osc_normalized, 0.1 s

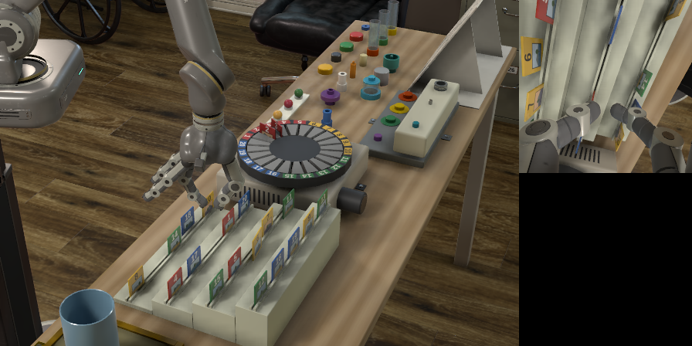R 479 -148 148, -1 0 -100, -99 12 1, 12, tips 0 -19 176, 30 123 159, 0 16 178, -30 124 157. Base. Camera 678 -1537 1104, -6 84 -54, 100 7 0

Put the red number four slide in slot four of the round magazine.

[-0.036, -0.135, -0.013, 0.001, -0.005, -0.068, 0.84, 0.000, 0.000, 0.000, 0.000, 0.000, 0.000, 0.000, 0.000, 0.000, 0.000, 0.000, 0.000, 0.000, 0.000, 0.000]
